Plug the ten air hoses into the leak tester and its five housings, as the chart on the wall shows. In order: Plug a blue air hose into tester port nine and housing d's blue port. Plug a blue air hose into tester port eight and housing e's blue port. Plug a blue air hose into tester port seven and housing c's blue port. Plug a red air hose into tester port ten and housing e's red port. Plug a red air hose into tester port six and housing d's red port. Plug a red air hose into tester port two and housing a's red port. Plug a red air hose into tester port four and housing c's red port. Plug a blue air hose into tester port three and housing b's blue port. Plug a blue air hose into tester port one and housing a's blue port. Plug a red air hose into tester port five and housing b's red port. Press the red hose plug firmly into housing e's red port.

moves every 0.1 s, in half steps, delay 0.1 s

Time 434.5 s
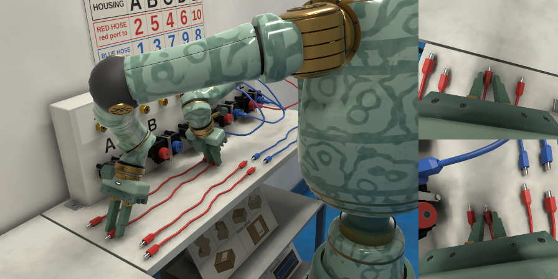C523 R495638520519594528582500442015e543557536 L436638436471587459418500557015e460542405

hold
L500502498
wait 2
L500500498
R500496500 L500498498
R500488500 L500488498
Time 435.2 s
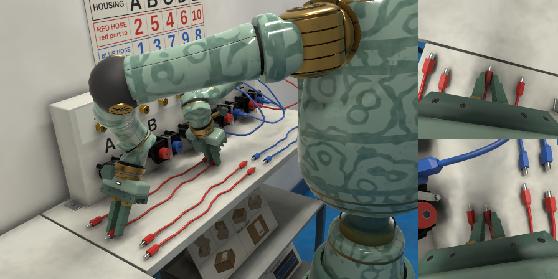C523 R495638520519594528582500443015e543557536 L436638436471587459418500557015e460542405

R502476500 L500476500
R502454500 L500454500
R500434498 L500434500
R500414498500498500500 L502412498500500502500
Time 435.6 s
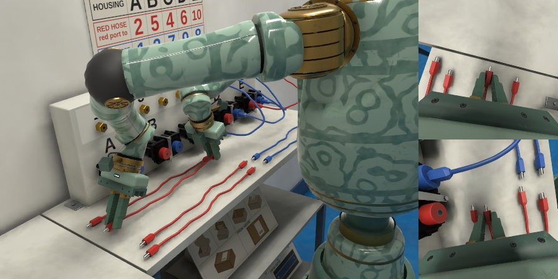C523 R495630520519594528582501443015e542551539 L435630436471587460418500558015e459537402

R500398500500496500500 L500398498500504502500
R500388502502490502500 L500390502500510502500
R500388504504482504500e505426527 L501388506500518502500
R503398508505474507500e513432530 L508398519502528502500
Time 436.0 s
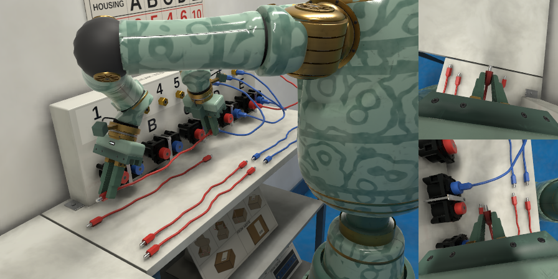C523 R495607520514594531586504449015e543535545 L436607437467587463423498564015e460523395

R508414515505468509500 L514414534502534504500
R515436526505464511500 L527438561504536504500
R522458535505462511500 L539458585504538504500
R526474541505464511500 L547474598504538504500
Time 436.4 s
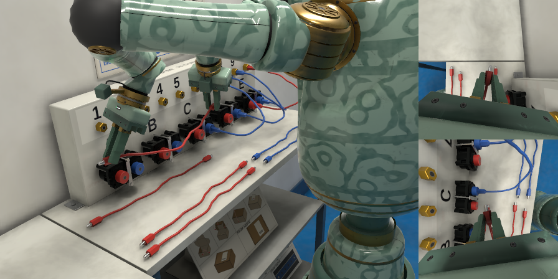C523 R498594525498593536596512473015e549524554 L441594448456586475442494581015e461514397

R527480543503464510500 L553480604506540503500
R529482544501464512500 L554484607508538501500
R530482542501464512500 L554482607508538501500
R530482542501464512500 L556482607506538501500
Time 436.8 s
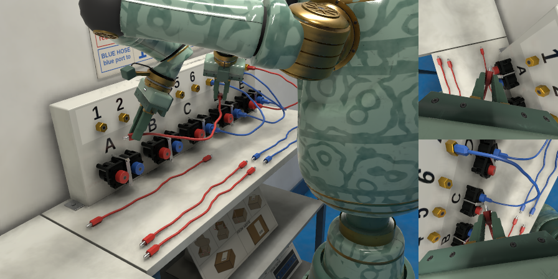C523 R504590534481592534598521499015e562520566 L452590471450586492467490594015e461512412

R530482542501464512500 L556484607506538501500
R530482542499464512500 L556484609508540501500
R530482540499464512500 L556482607508540501500
R530482540497464512500 L556482607508538501500
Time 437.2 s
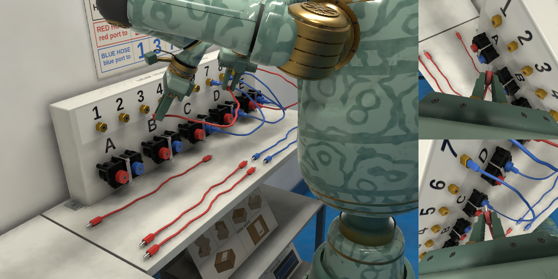C523 R510586543464590526592530525015e580520577 L463586493449586509494486599015e464510428

R532482540497464512500 L556482607508538499500
R532482540495464511500 L558482607508540499500
R532482538495462511500 L558482607508540499500e522516559
R532482538493462509500 L558482607508538499500
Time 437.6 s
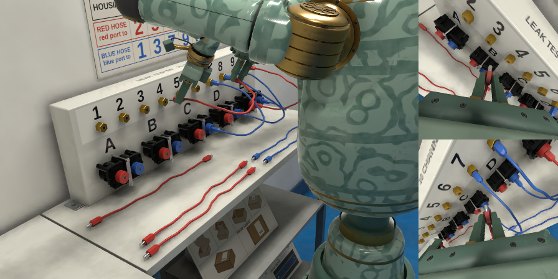C523 R516582551452587511580538547015e603522582 L475583516455585527522481596015e469511441

R534484538493464509500 L558482607506538497500
R534484536493464509500 L557482605506538497500
R532490534493464509500 L557484601508538497500
R527508529493470507500 L549492586508534499500
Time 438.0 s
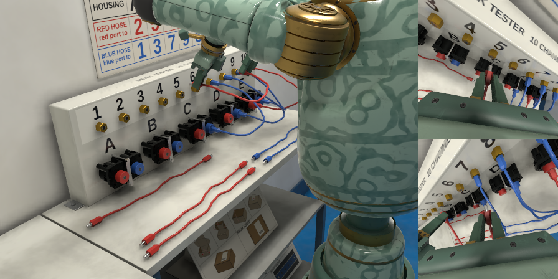C523 R523579558445583493562546564015e622525582 L488580538466584541546477586015e475515453

R523534525493476505500 L538500571506526499500
R516566516496484504500 L523512545504516498500
R507592509498492502500 L511522523502510498500
R500606500 L501528508
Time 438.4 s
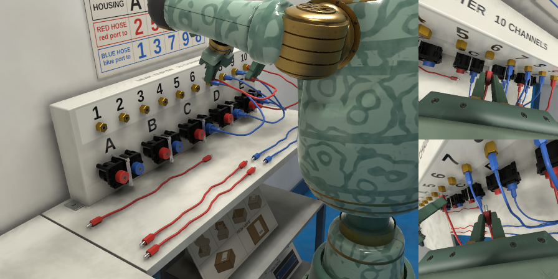C523 R526592562444581483552551569015e627531581 L494582549473584548558475578015e479519459

R492610495 L498528502
R481604494502500500500 L498524502
R469596490 L496522504
R465576490 L493518507
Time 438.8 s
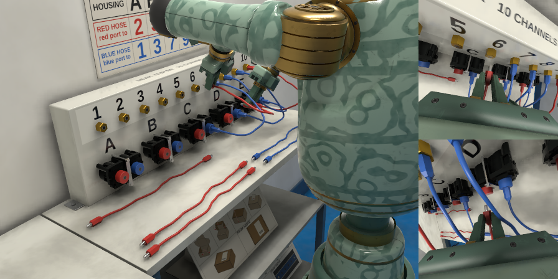C523 R523614561444581483552550569015e618539582 L493587550473584548558474577015e479522460

R467554490500500500500e450522500 L491516509
R478528496 L495510508
R488510499 L498504504
hold
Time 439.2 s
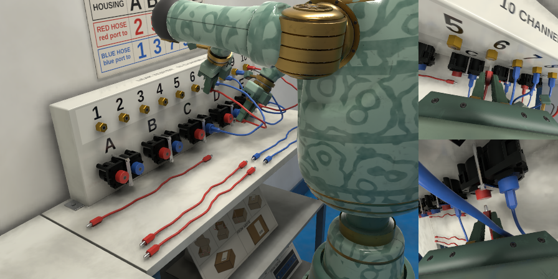C523 R518621560444581483552550569015e611542582 L492590551473584548558474577015e480524461

hold
hold
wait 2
R498500502 L496500500
R496500504498500498500 L492502503
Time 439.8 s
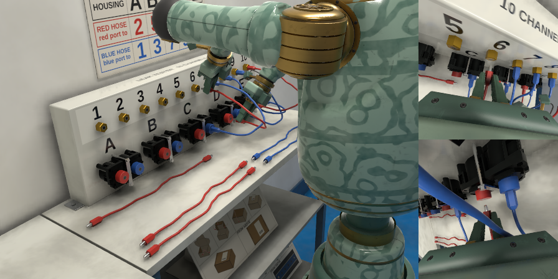C523 R517621560444581483552550569015e610542582 L492590551473584548558474577015e480525461

R491500505 L487502505
R489498505 L487502505
R489498507 L487500507
R489498509 L489500509
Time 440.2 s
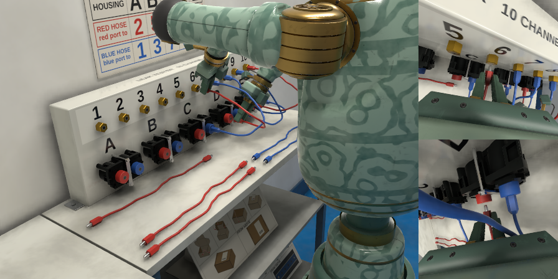C523 R515622561445581482552550569015e609542582 L489591553473584548558474577015e480525461

R487498511 L487498511
R485498510 L483500510
R487500509
R489500507 L489500507
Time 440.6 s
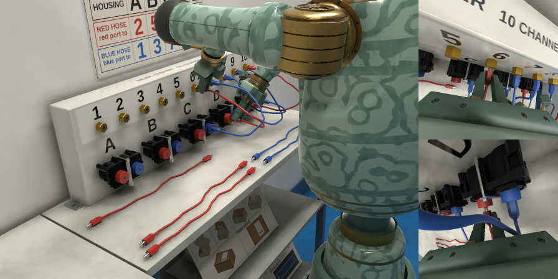C523 R514621563445582482552550569015e607543582 L487590554474584548558474577015e480526461

hold
hold
R487500509500498500500 L487500509
R483500512 L483500512
